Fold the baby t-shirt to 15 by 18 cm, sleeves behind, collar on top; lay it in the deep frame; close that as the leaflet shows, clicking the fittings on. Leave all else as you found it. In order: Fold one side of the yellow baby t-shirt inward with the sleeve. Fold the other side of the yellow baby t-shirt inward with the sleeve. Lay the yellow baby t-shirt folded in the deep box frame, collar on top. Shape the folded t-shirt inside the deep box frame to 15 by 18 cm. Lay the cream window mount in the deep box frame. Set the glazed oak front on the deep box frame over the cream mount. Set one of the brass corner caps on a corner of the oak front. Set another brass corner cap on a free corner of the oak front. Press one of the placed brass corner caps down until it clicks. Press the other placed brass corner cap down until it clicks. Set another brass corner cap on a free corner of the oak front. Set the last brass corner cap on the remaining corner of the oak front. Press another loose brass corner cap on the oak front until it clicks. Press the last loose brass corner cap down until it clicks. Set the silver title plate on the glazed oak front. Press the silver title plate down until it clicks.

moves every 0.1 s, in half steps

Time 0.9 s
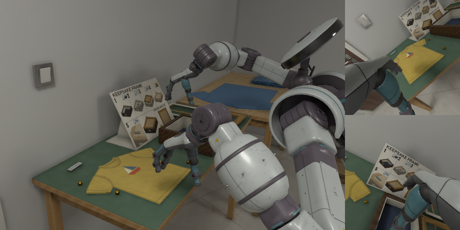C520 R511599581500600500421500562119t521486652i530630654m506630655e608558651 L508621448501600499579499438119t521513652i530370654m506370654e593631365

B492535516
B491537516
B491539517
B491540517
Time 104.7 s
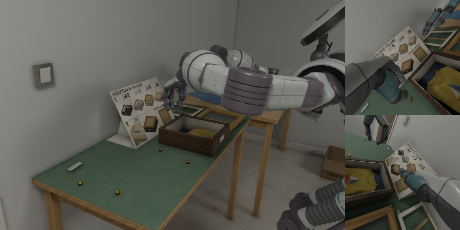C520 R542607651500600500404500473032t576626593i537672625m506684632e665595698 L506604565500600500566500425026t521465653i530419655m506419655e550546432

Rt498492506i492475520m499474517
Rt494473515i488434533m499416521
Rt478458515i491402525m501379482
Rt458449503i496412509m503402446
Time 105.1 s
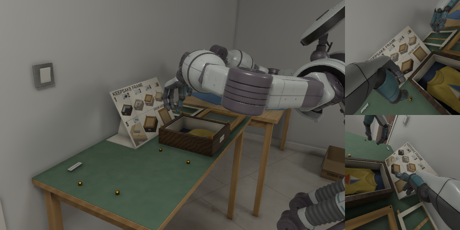C520 R542607651500600500404500473000t581607605i525614657m506603652e665595698 L506604565500600500566500425026t521465653i530419655m506419655e550546432

Rt450449496i501445496m502451445
Rt453450496i502478496m501489473
Rt458452490i501492498m501497491
Rt460452487i500494498m501500494
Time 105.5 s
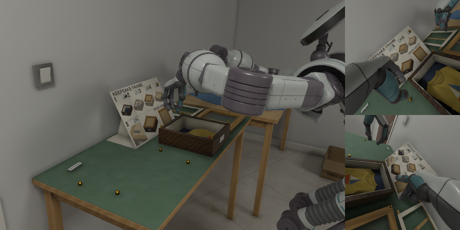C520 R542607651500600500404500473000t573604612i524571657m508554596e665595698 L506604565500600500566500425026t521465653i530419655m506419655e550546432

R500502486502502499500t460451487i499493498
R499504464503510498500t461451487
R497506443504516499500t463453489i498493497
R496508439504518499500t463453489i498492498
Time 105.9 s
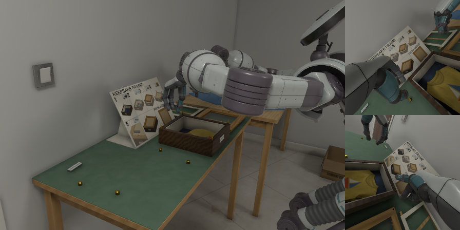C520 R542608645501600501402501478000t575604610i524571657m509555593e662595697 L506604565500600500566500425026t521465653i530419655m506419655e550546432

R497512441504516499500t460450488i497492498
R498516445506516498500t460450492i497493498
R499520450506518498500t462451492i496493497
R498522448503518498500t459449495
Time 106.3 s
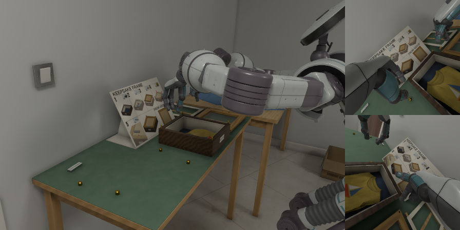C520 R541611632502600505400503492000t581607604i524567656m509555593e656596693 L506604565500600500566500425026t521465653i530419655m506419655e550546432

R495524452503516498500t459448496i496494498e468502483
R497526453504516499500t458447495i496497499
R496526459506518498500t456445494
R496528459506518498500t456445493i497495498
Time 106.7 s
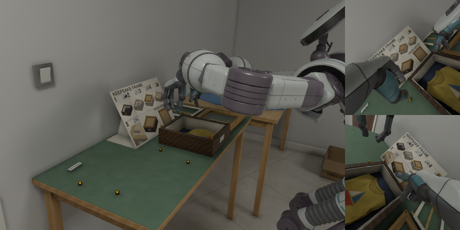C520 R541616623504600508400504505000t581607604i524569656m509555593e649597690 L506604565500600500566500425026t521465653i530419655m506419655e550546432

R492528461504516499500t457446495i497495498
R492532461504516499500t455444493i498495498
R493536466504516499500t457446494i498497499
R495542465506516498500t455444493
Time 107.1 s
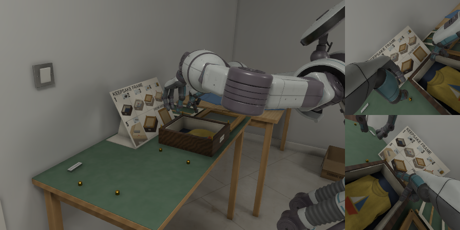C520 R539623616506599510401504516000t581607604i524568656m509555593e643600684 L506604565500600500566500425026t521465653i530419655m506419655e550546432

R495546472504514499500t454444493
R495548479504512499500t456445494i499497499e485516482
R498550490503508500500t456445494i499494498 Le498508501
R499550496t455445493i499497499
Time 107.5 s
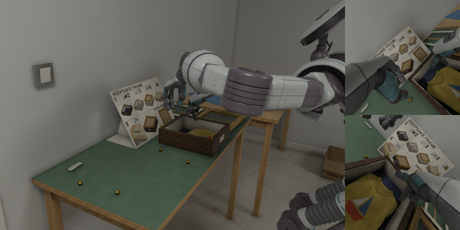C520 R539633612507599512403504524000t581607604i524568656m509555593e639604680 L506604565500600500566500425026t521465653i530419655m506419655e550546432

R500552500t455445493
R500552503500500500500t453443492
R501544502t453443492
Rt454445493
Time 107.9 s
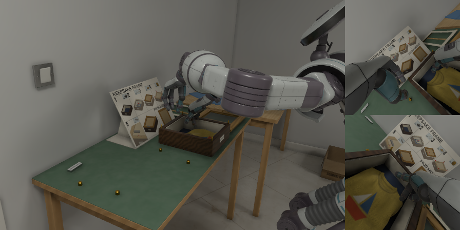C520 R539643612507599512403504524000t581607604i524569656m509555593e641609679 L506604565500600500566500425026t521465653i530419655m506419655e550547432

Rt454445493i500498500
Rt454444493
R500500500t452443492
R500502500t452443492i500495499
R500506500t454445493i500495499
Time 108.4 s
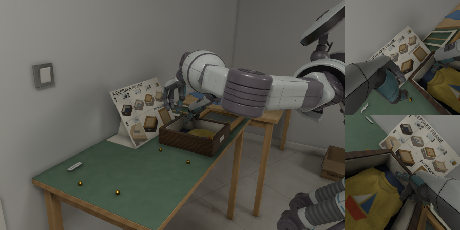C520 R539643612507599512403504524000t581607604i524571657m509555593e642610679 L506604565500600500566500425026t521465653i530419655m506419655e550547432

R501508502t454445493
R501510502t453444492
R504510502t452443492
R503512500t452443491i501496499
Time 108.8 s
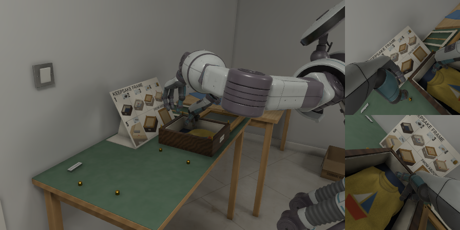C520 R539644613507599512403504524000t581607604i524570656m509555593e642611679 L506604565500600500566500425026t521465653i530419655m506419655e550547432

R501512502t453445493
R500512500t451443492
R500510500t453446494i501494499e502498503
R500510500t452446492i501493498
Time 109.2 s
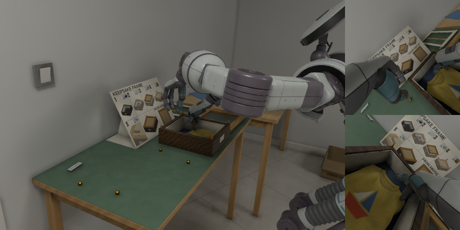C520 R539647613507599512403504524000t576605610i524570656m509555593e643612679 L506604565500600500566500425026t521465653i530419655m506419655e550547432

R500510500t456449488
R500512500t458450487
R500512500t458451487
R500510500t458451486
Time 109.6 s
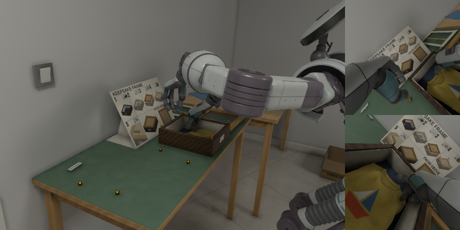C520 R539649613507599512403504524000t574604612i524569656m509555593e643612679 L506604565500600500566500425026t521465653i530419655m506419655e550547432

R500510500t459453488i501493498
R500510500t458452487
R500512500t460454489i501492498
R500500500t460454489i502491497
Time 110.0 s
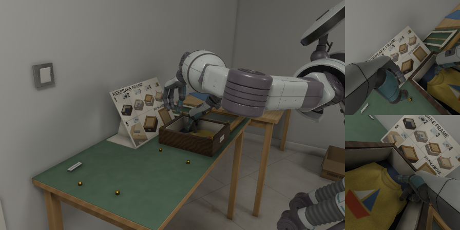C520 R539650613507599512403504524000t573603613i524568656m509555593e644613679 L506604565500600500566500425026t521465653i530419655m506419655e550547432

Rt458453488i502488497
Rt459455490i502487496
Rt458453488i501492498
Rt459453487
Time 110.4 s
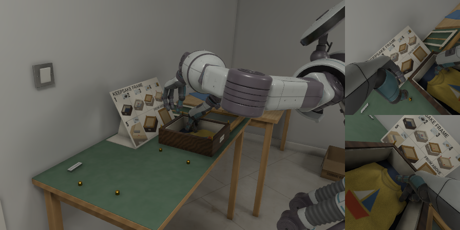C520 R539650613507599512403504524000t573603613i525565655m509555593e644613679 L506604565500600500566500425026t521465653i530419655m506419655e550547432

Rt460455490i502490497
Rt458453487
Rt459455490i502487496
R498500497t460455488i502486496
R498502494t458453487i503485495
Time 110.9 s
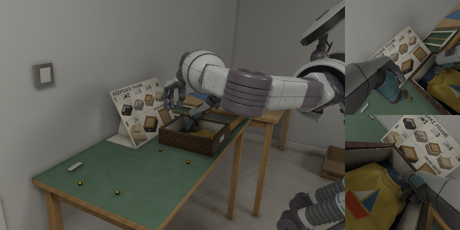C520 R539650612507599512403504524000t573603613i525564655m509555593e644613679 L506604565500600500566500425026t521465653i530419655m506419655e550547432

R497502492t459455490
R496502491t460455488i501493498
R494502492t460455488
R494502492t458453488i501492497
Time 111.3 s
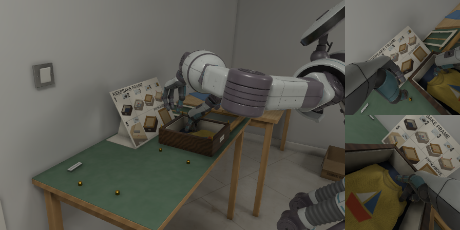C520 R538650611507599512403504524000t573603613i525565655m509555593e642614678 L506604565500600500566500425026t521465653i530419655m506419655e550547432

R495504493t458453488i502490497
R497504492t458453488i502488496
R497502492t460455489i502487495
R496502491t459455490i502491497
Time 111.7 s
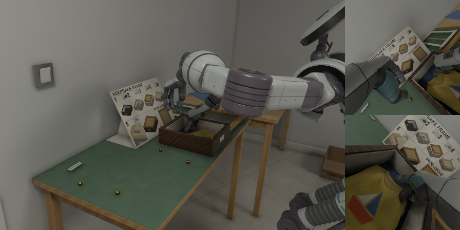C520 R537651609507599512403504524000t574603613i525562654m509555593e641614677 L506604565500600500566500425026t521465653i530419655m506419655e550547432

R494504492t458453488i502491497
R494502492t459455490i501494498
R495502493t459455489
R496502491t459454489
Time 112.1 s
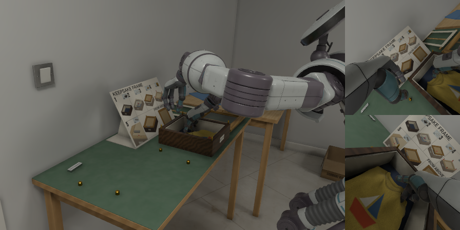C520 R536651608507599512403504524000t573603613i525563654m509555593e640614675 L506604565500600500566500425026t521465653i530419655m506419655e550547432

R496502491t460455490
R496502491t458453488i501492497
R495502493t460455490
R497502492t459454489
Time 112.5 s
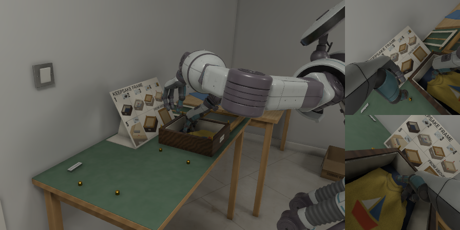C520 R535651606507599512403504524000t573603613i526562654m509555593e638614674 L506604565500600500566500425026t521465653i530419655m506419655e550547432

R496502491t458453488
R496502491t459455490
R494502492t459453488i501493497
R495502493t460455489i502492497
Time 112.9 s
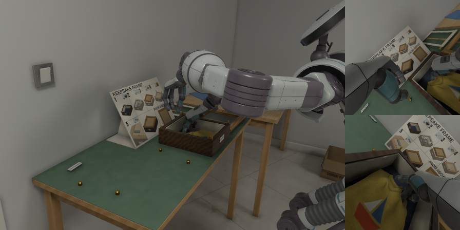C520 R534651604507599512403504524000t573603613i526560653m509555593e637614673 L506604565500600500566500425026t521465653i530419655m506419655e550547432

R495502493t458453488i502491497
R495502493t460455489i503485494
R496502491t460455489i502489496
R496502491t458453488i501488495
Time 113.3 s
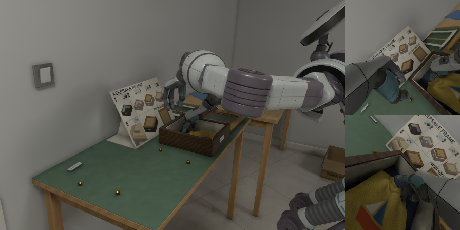C520 R534651603507599512403504524000t574603613i528559653m509555593e636615672 L506604565500600500566500425026t521465653i530419655m506419655e550547432

R496502491t456453489i499486494
R495502493t458453488i501488495
Rt460456489i501488495
Rt459455490i501488494
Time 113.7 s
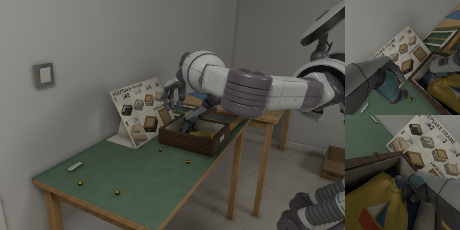C520 R533651602507599512403504524000t574603613i526557652m509555593e635615671 L506604565500600500566500425026t521465653i530419655m506419655e550547432

Rt460455489
Rt457453488i502488495
Rt458456490i498491496
Rt456453488
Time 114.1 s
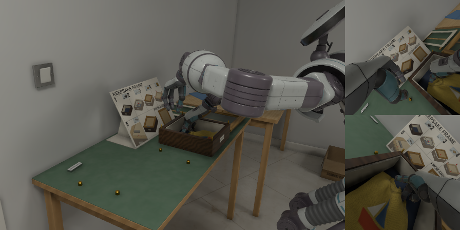C520 R533651602507599512403504524000t574603613i528556652m509555593e635615671 L506604565500600500566500425026t521465653i530419655m506419655e550547432

Rt458455489i501487494
Rt459455489i500497499
Rt459456490i499501501
R500496500t458455490i500502501
R497490502t459455490i500500501
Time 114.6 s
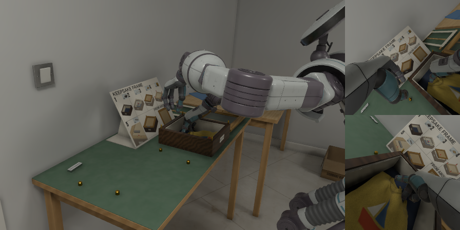C520 R533651602507599512403504524000t574603612i526560654m509555593e635615671 L506604565500600500566500425026t521465653i530419655m506419655e550547432

R493484505t457453489i500498499
R493480505t459455490i501495498
R496478505t459455490i501495499
R499478506t458454488
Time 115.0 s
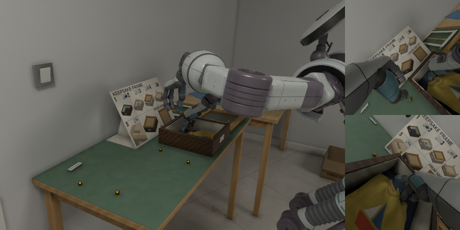C520 R532647602507599512403504524000t574603612i525564655m509555593e634613671 L506604565500600500566500425026t521465653i530419655m506419655e550547432

R499478508t458455490
R500480510t459455489
R501480512t459455490i500495499
R502480510t460455489i499495499
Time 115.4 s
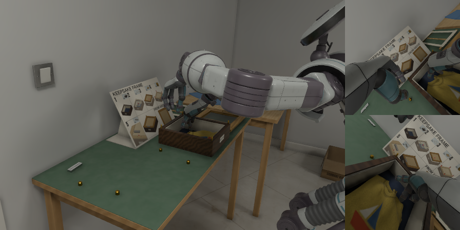C520 R532643604507599512403504524000t574603613i525566655m509555593e634611672 L506604565500600500566500425026t521465653i530419655m506419655e550547432

R505480511t461455489i499496499
R505482511t460453488i498498499
R504482512t460452488i497497499e504484512
R504480512t463454489
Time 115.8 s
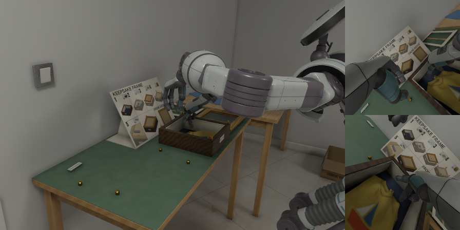C520 R533640606507599512403504524000t574603612i525567656m509555593e635609674 L506604565500600500566500425026t521465653i530419655m506419655e550547432

R505480511t464454489i496497499
R507482510t461451490i496496498
R507482510t457449494i495496498
R505482511t456448495i495497499
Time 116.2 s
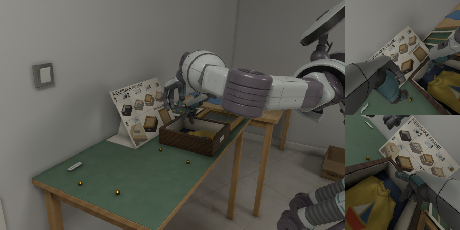C520 R534635609507599512403504524000t581607604i524568656m509555593e635607676 L506604565500600500566500425026t521465653i530419655m506419655e550547432

R505482511t458449497i496497499
R506480513t458448495i496497499
R505484511t459448494i496497499
Rt460448490i496498499
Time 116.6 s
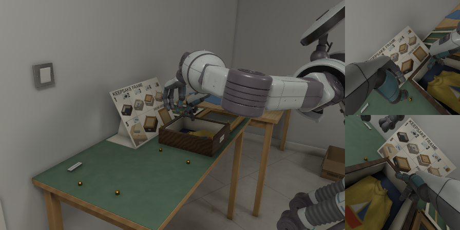C520 R535631611507599512403504524000t579606606i524570656m509555593e636605677 L506604565500600500566500425026t521465653i530419655m506419655e550547432

R501498502t458447492
Rt460448490
Rt459448494
Rt458447495i497497499
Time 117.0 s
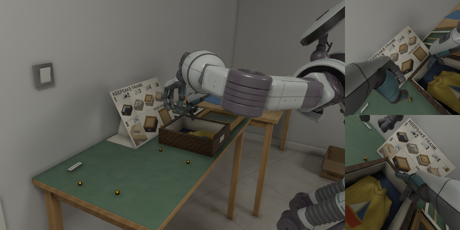C520 R535631611507599512403504524000t580607605i524571657m509555593e637605678 L506604565500600500566500425026t521465653i530419655m506419655e550547432

Rt458447493
Rt459448490
Rt457446492
Rt456445493
Rt457446494i497498499 Lt511495500i500489501m500497501
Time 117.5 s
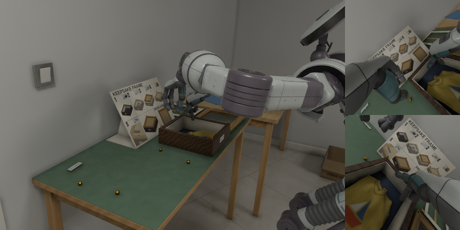C520 R535631611507599512403504524000t581607604i524571657m509555593e637605678 L506604565500600500566500425026t522465653i530419655m506419655e550547432

Rt457446494i498498499 Lt542477494i502463500m500478505
Rt457446494i498497499 Lt561454477i505425483m499438501
Rt456446494i498498499 Lt553435457i506424472m500406479
Rt454444493i499497499 Lt517429446i506441465m501416466
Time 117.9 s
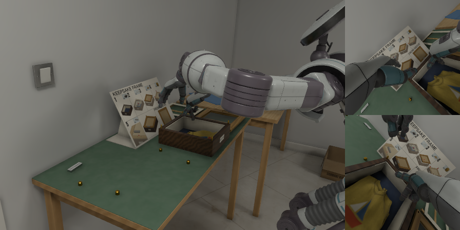C520 R535631611507599512403504524000t581607604i524570656m509555593e637605677 L506604565500600500566500425052t589414625i535342637m505341651e550547432

Rt454444492i499498499 Lt489446457
Rt455445494 Lt488474479i501492492m501489491
Rt455445494i499499500 Lt490494497i497509509m500506505
Rt455445494 Lt498513509i490539529m499544525
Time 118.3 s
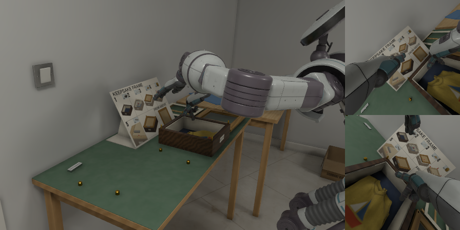C520 R535631611507599512403504524000t581607604i524571656m509555593e637605677 L506604565500600500566500425031t576375595i536330628m506319634e550547432

Rt453443492 Lt490530515i488579535m500602512
Rt453443492 Lt477546512i492595523m502616470
Rt454445494i499498500 Lt461555499i497574506m503587444
Rt454445493 Lt468542493i500539497m503534451
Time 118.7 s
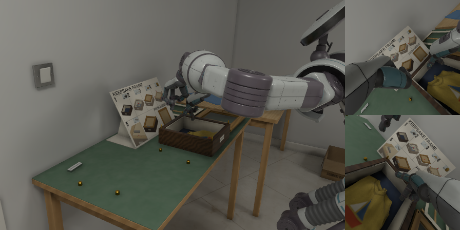C520 R535631611507599512403504524000t581607604i524572657m509555593e637605678 L506604565500600500566500425000t546426607i525430656m508443608e550547432

Rt454445493i500499500 Lt478526492
Rt452443492 Lt489507493i501504499m500502492
Rt453444493 L501500502t495502496i501504499m500500495
R505492511498498501500t453444493 L509506513498498501500t498501498
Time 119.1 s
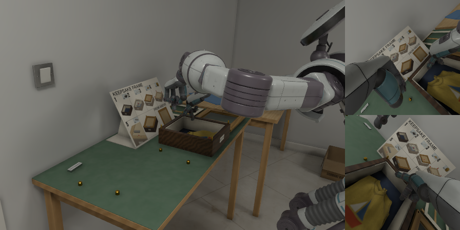C520 R535631611507599512403504524000t581607604i524573657m509555593e637605678 L506604565500600500566500425000t533444601i525436655m508446594e550547432

R513482522495496503500t453444493 L521514527497498502500t498502499i500504499
R517476532493494505500t453445493 L528522536495498503500
R519476531491492504500t453445493 L529524538495498503500t498500499
R518480529491492504500t451443492e540494528 L527526535495496503500
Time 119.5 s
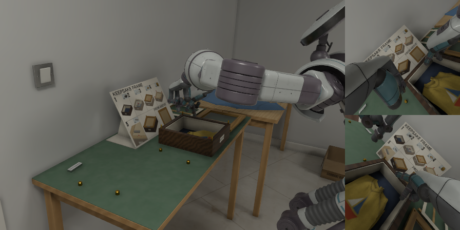C520 R539626617504600507402502519000t581607604i524573657m509555593e643605682 L512609572498600497567499426000t530445600i526439654m509445593e546542438

R517480527492494503500t453445493 L524528530495496503500
R517482527492494503500t453445493 L520532525i500501500
R517484527492492503500t453444492 L519532523497498502500
R517486527493492505500t453445493 L515534518494496502500
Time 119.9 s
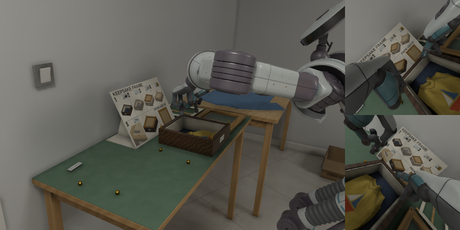C520 R542623622501600503401501514000t581607604i524573657m509555593e651605688 L516615577497600494569498428000t529445600i526440654m509445593e542537446

R516486526493492505500t451443492 L514534517495496503500
R517488527492492503500t451443492 L511536512495498503500e485498530
R517488525494490502500t453445493i501498500 L510540510495498503500e484502529
R518488522495490503500t452444492 L509542509495496503500
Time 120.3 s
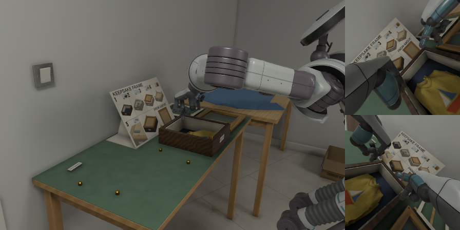C520 R545620627498600499400499508000t581607604i524573657m509555593e658605691 L518623579495599490571497429000t529445600i526440654m509445593e539536453

R518490522495490503500t453445493 L509544509497496502500
R517496520494492502500t451443492 L506546505497498502500
R512498516496492501500t451443492 L502546503497498502500
R508500511498494501500t452445493 L500546500
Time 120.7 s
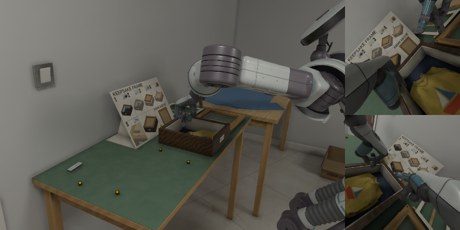C520 R548619630497600495400497502000t581607604i524573657m509555593e665605694 L519631580493599488572496431000t529446600i526440654m509445593e536536458

R505500511500494500500t452445493 L499546498
R504500509500496500500t452445493 L499546498
R503498508500496500500t450443492 L500542500
Rt452444492 L500530500
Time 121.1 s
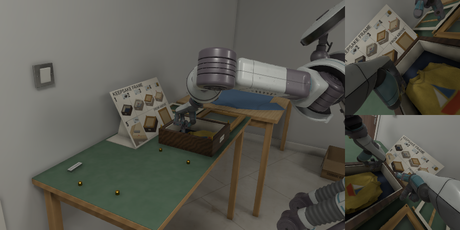C520 R549619632497600496400497499000t580607605i524573657m509555593e667605695 L519640580493599487572496431000t529446600i526440654m509445593e534538461

R501500502t454445491i500498499
Rt457446485 L500502500
Rt461449486i500497499
Rt460447484i499499499
